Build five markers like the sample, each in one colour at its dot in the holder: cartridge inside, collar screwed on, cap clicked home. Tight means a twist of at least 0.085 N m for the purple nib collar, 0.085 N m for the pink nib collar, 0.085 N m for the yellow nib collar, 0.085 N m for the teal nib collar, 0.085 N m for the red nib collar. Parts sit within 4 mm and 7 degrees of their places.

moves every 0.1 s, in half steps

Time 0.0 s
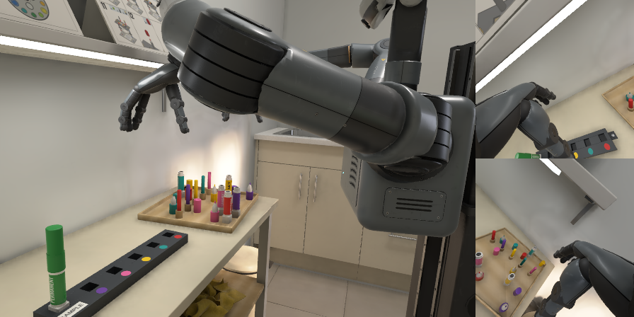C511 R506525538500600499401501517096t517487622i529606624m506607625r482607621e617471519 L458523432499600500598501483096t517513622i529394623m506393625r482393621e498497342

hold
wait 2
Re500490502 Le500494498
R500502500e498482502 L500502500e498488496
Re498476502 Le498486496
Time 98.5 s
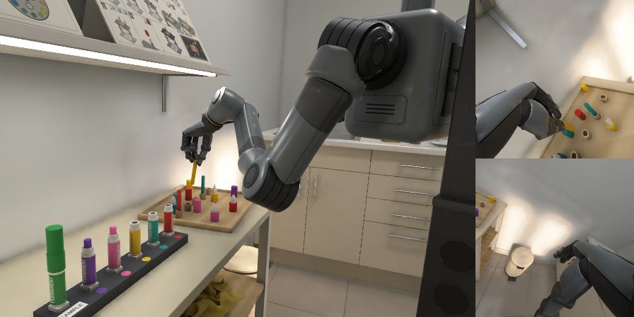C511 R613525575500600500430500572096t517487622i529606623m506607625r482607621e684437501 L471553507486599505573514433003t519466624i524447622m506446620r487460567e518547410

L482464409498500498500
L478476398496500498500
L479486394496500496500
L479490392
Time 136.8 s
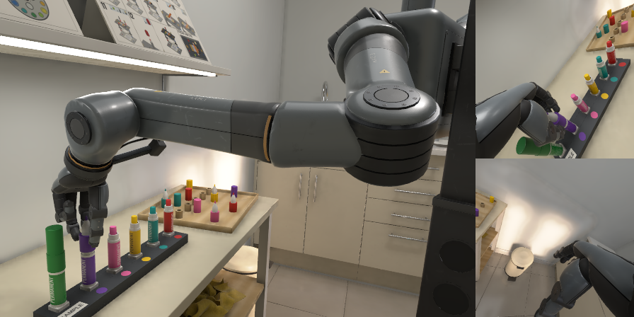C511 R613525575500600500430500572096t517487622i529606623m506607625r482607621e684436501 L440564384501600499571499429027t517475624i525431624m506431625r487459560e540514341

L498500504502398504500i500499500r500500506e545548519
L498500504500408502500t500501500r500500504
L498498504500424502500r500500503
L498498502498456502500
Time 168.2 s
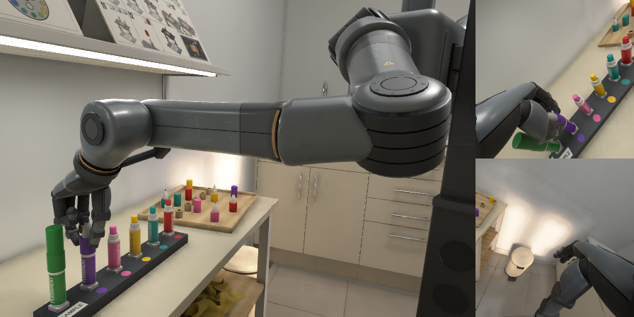C511 R613525575500600500430500572096t517487622i529606623m506607625r482607621e685437501 L440566384499600498575499434015t517468623i525436624m506437624r487460564e542511339

L500500500502596498500i499515495r500500497
L500500500502600498500r500500497
L500500500502602498500m500516493r500500497
L500500502502592498500
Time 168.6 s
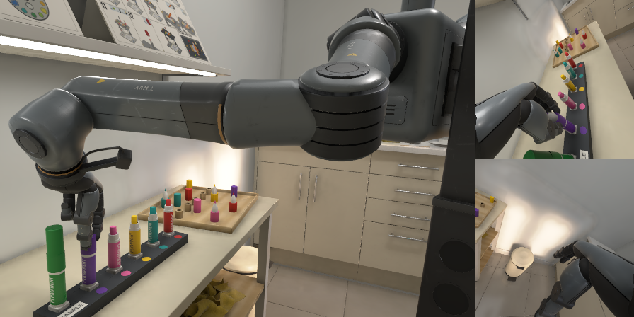C511 R613525575500600500430500572096t517487622i529606623m506607625r482607621e685437501 L440566384499600499511500401015t516468623i525436624m506437624r487460560e528508343

L500500500500580498500r500499497
L500498500500550500500
L500498500500520500500
Lt505469487i499515495r500499499
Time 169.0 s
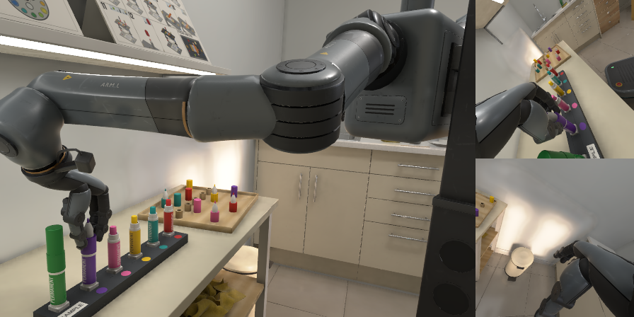C511 R613525575500600500430500572096t517487622i529606623m506607625r482607621e685437501 L439566384499600500480499402015t516468623i525436624m506437624r487459557e518507347

L502500500
Lt504474490i499513496m500514494
L500498500t501489497i500506499m500506498
Lt500501500i500500499m500499500r500501500
L500498500t500501500i500499500
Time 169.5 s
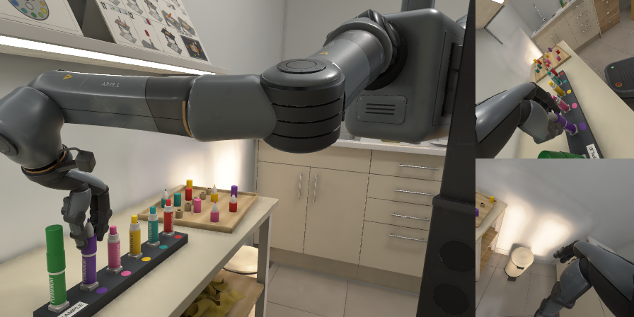C511 R613525575500600500430500572096t517487622i529606623m506607625r482607621e684437501 L439565384499600500481499402017t516469623i525435624m506436625r487458557e518507347

L500498500500498500500t500501500i500498500m500498500
L500498500500474500500t500501500i500498500m500498500
L500500500500442500500t500504500i500496500m500496500r500500501
L502500500500418500500t500506500i500495500m500496500r500501505
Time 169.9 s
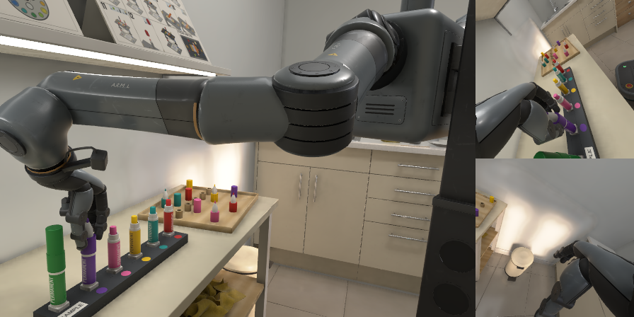C511 R613525575500600500430500572096t517487622i529606623m506607625r482607621e684437501 L439565384499600499502499400023t516472623i525432624m506433625r487459557e523508345

L502500500500404500500i500497500r500500506e580498465
L502498500500400502500t501502500i500501500m500499500r500501506
L502500502500402502500r500500505e573516487
L500500504500402502500i500501500e564546506
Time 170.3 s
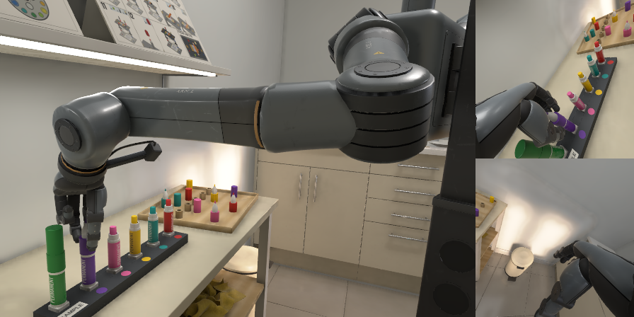C511 R613525575500600500430500572096t517487622i529606623m506607625r482607621e684437501 L440565384500600499568499426029t517476623i526430624m506430625r487460564e539509339

L498500504500400502500r500500502
L498498504500406502500
L498498504500420504500
L498500502500448502500
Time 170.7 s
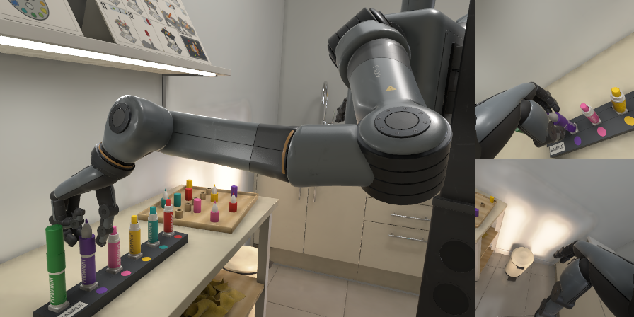C511 R613525575500600500430500572096t517487622i529606623m506607625r482607621e684437501 L440565384500600500599500486029t517476623i526430624m506430625r487460566e546521344

L498500502500478502500
hold
hold
L500500500498500498500t500499500m500502499
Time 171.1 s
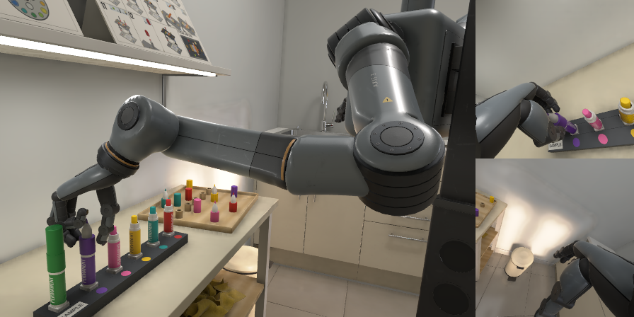C511 R613525575500600500430500572096t517487622i529606623m506607625r482607621e684437501 L439565385499600500600501496029t517476623i526430624m506430625r487460566e547524346

L500502502t500495500i500504500m500506499
Lm500505500
Lt500496500i500504500m500504500
Lt500496500i500504500m500504500
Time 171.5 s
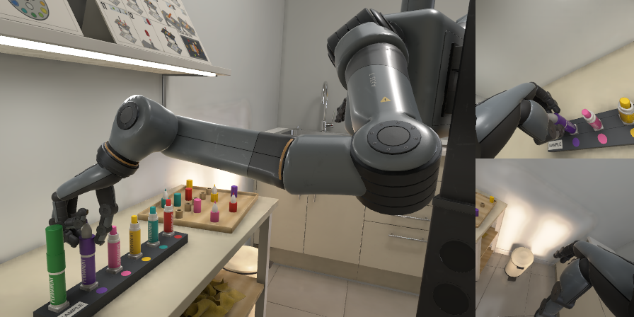C511 R613525575500600500430500572096t517487622i529606623m506607625r482607621e685437501 L439565385500600499600500496020t517472624i525434624m506435625r487460566e546524346

L502500498500506500500t500501500i500504500m500501500
L502500500500536500500i500504500
L500502500500568500500t500492498i500502499m500503499
L500502498502582500500t502478493i499507497m500509496r500499498e482438469
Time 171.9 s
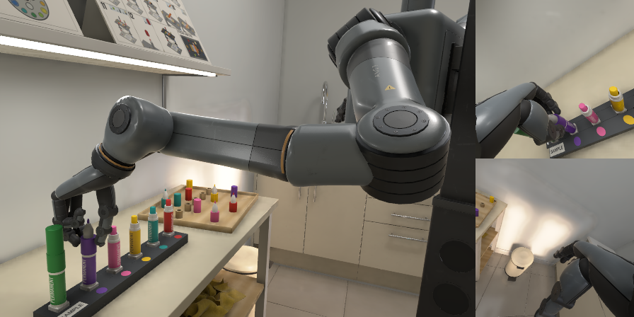C511 R613525575500600500430500572096t517487622i529606623m506607625r482607621e685437501 L440565385500600499597500477020t517473624i525437625m506436625r487460566e545518342

L500500498502576500500t503468488i499512496m500514494r500500497
L498498500502548500500t503468487i499515495m500516493r500500497
Lt503470487r500500497
Lm500517492r500500497
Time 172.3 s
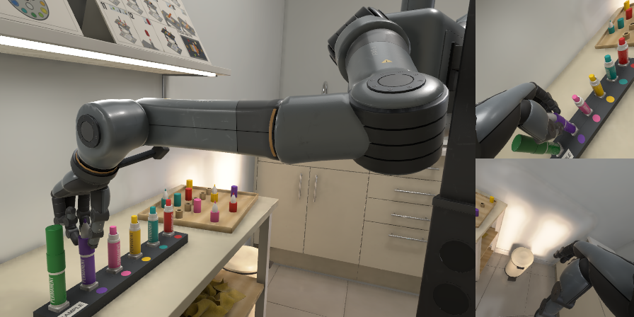C511 R613525575500600500430500572096t517487622i529606623m506607625r482607621e685436501 L439566385500600499578500438015t517468623i525437624m506436625r487460563e542511339

Lt502477491i499512496m500514494r500500497
Lt502480493i499510497m500513495r500500497
hold
L500500500500506500500r500499498
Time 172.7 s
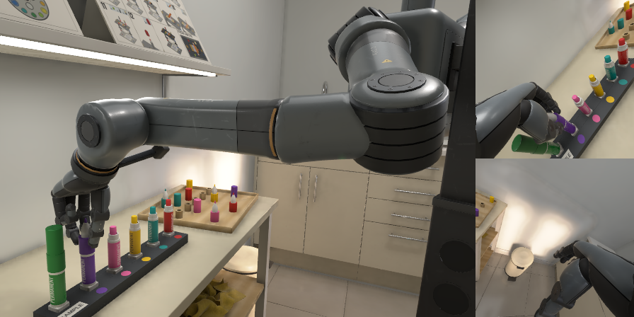C511 R613525575500600500430500572096t517487622i529606623m506607625r482607621e684436501 L439565385500600500578500438015t517468623i525437624m506436625r487460559e542511339

L500500500500516500500
L500500498500526500500
L500500498500530500500r500499498
L500500500500530500500
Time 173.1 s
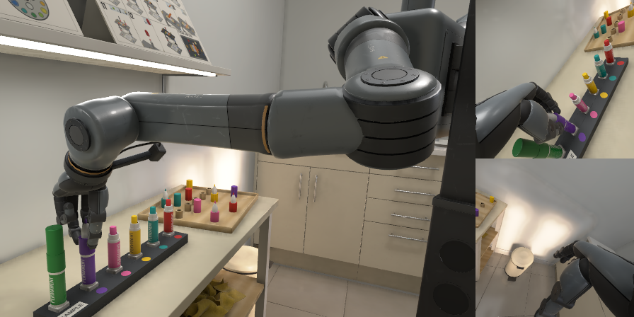C511 R613525575500600500430500572096t517487622i529606623m506607625r482607621e684436501 L439566385499600499569500427015t518468623i525437624m506436625r487459558e539509339

L500500502500528500500
L500500500500520500500
Lt501478492i499511496m500513494r500499500
Lt501475490i499513495m500514493
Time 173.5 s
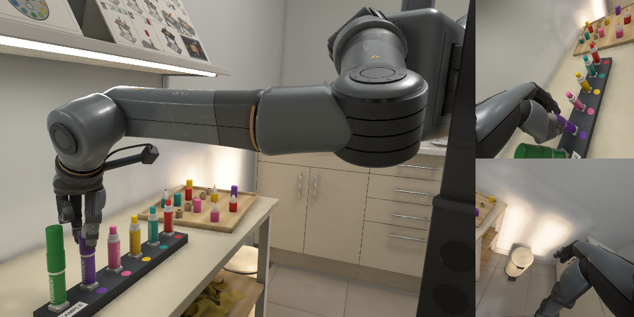C511 R613525575500600500430500572096t517487622i529606623m506607625r482607621e684436501 L439566385499600499555500417015t519468623i525437624m506437625r486458556e536509340

Lt501472488i499515495m500516493
Lt501470487m500516492
L500498500500506500500
L500498500500514500500
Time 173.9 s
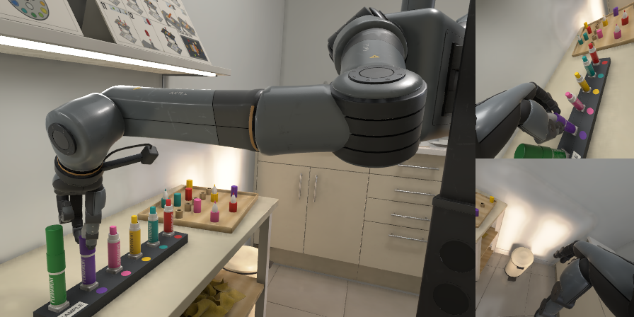C511 R613525575500600500430500572096t517487622i529606623m506607625r482607621e684436501 L439566385499600499553500415015t518468623i525437624m506437624r486457556e536509340

L500500500500520500500
L500500500500526498500
L500498500500526498500
L500500500500522500500
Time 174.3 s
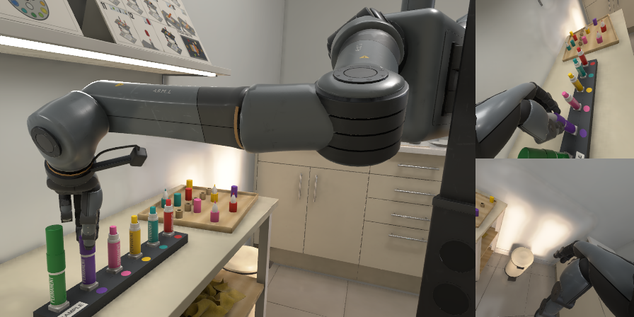C511 R613525575500600500430500572096t517487622i529606623m506607625r482607621e684436501 L439566384500600499537500407015t519468623i525437624m506437624r486457556e532509341

L500498500500516500500
L500498500500508500500
Lt500471487i499515494
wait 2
L502498500500502500500
hold
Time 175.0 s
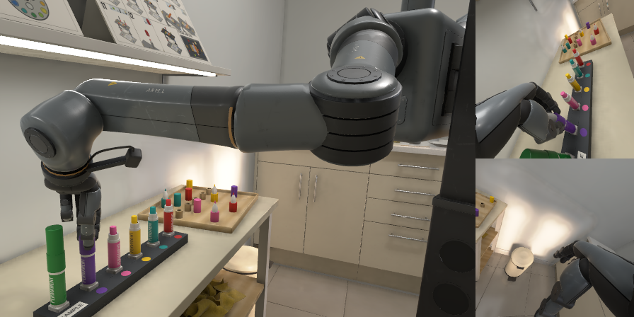C511 R613525575500600500430500572096t517487622i529606623m506607625r482607621e684436501 L439566384499600499532500405014t519468623i525437624m506437624r486457556e531509342

L500500500500510500500
L500498500500518500500t499471488
L500498500500514500500
hold
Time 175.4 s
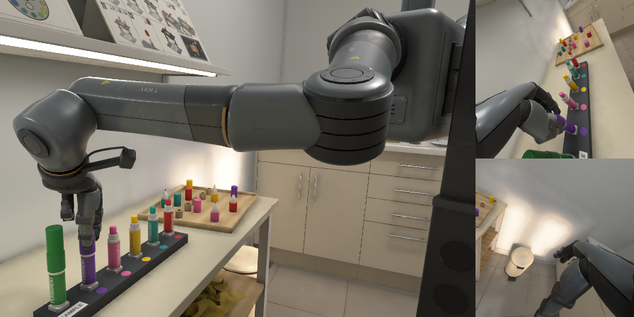C511 R613525575500600500430500572096t517487622i529606623m506607625r482607621e684436501 L439566384499600500525500403014t519468623i525437624m506437624r486457556e529509343

hold
hold
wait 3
Lt498471487i499514495
hold
